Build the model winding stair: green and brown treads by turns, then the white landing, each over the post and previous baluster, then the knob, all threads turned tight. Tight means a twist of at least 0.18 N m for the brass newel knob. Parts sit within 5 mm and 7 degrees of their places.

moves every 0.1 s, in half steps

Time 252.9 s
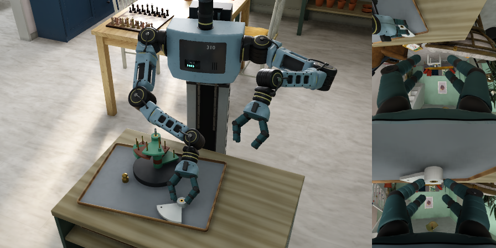C536 R492758494479556420596499474031t519478631i519524631m481523631r481477631e451718594 L546701505464571439586500449049t518532631i519468631m481468631r481532631e625684582

Rt500509497i500485495m500485495r500515495
Rt500521491i500467485m500469485r500531485
Rt500532483i500454471m500456471r500544471
R499500504i500455471m500467477r500533476
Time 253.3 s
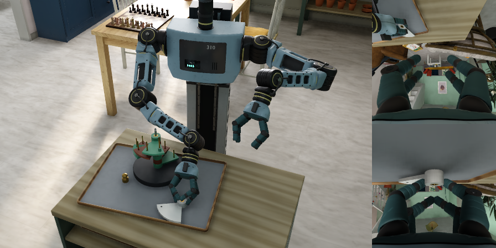C536 R492759494479556420596499474026t519480630i519522630m481505624r481495625e451718594 L546701505464571439586500449049t518532631i519468631m481468631r481532631e624684582

Rt500532483i500453469r500528479
Rm500473480
Ri500453468
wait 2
R500488502
R500474502e494488492
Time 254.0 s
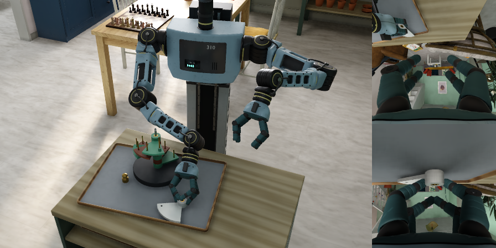C536 R492759495479556420596498474026t519481629i519522630m481505625r481495625e451718594 L546701505464571439586500449049t518532631i519468631m481468631r481532631e625684582

R498446501500496502500
R498418501500492502500
R497392503500482500500
R498372501500472500500 L497498503
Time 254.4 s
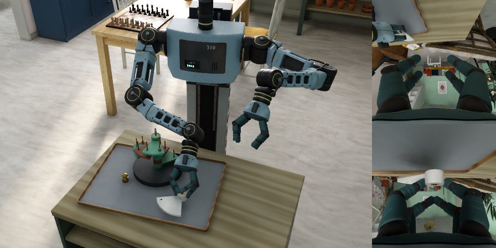C536 R492748495482556419597499478026t519481629i519522630m481505625r481495625e447715592 L546701505464571439586500449049t518532631i519468631m481468631r481532631e625684582

R498364501500462500500
R498358501502456500500
R494356507502452499500
R493356513502450499500e435436495
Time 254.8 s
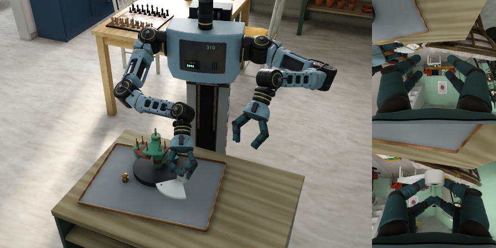C536 R493726495501557418600499500026t519481629i519522630m481505625r481495625e436707591 L546701505464571439586500449049t518532631i519468631m481468631r481532631e624684582

R488360524502450500500
R481368535502450500500
R474386549502450500500
R469408558500450500500
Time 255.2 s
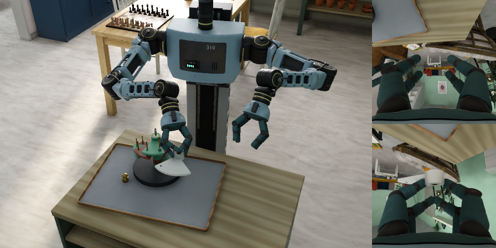C536 R491705499523559422596499528026t519481629i519522630m481505625r481495625e425698592 L546701505464571439586500449049t518532631i519468631m481468631r481532631e625684582

R466438566500448500500
R463464567502448500500
R463484567502448500500
R465494568502450500500
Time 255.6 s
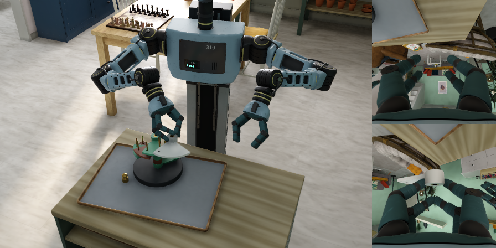C536 R486697509541559431586499551026t519481629i519522630m481505625r481495625e414696599 L546701505464571439586500449049t518532631i519468631m481468631r481532631e625684582

R465498570502450500500
R465500570504450501500
R465498570504448501500
R465500568502448500500
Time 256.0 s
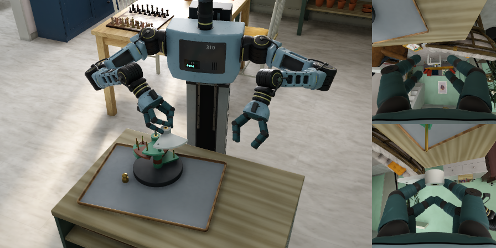C536 R480697521560561448566499575026t519481629i519522630m481505625r481495625e407697606 L546701505464571439586500449049t518532631i519468631m481468631r481532631e625684582

R465498568502448500500
R465500568501450502500
R466502566501450502500
R468504564501452502500
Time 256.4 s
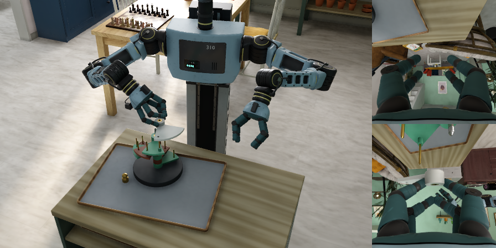C536 R476697531570562465546499589026t519481629i519522630m481505625r481495625e403697611 L546701505464571439586500449049t518532631i519468631m481468631r481532631e624684582

R472510555502458500500
R477518544502468500500
R485520529502478500500
R492516517
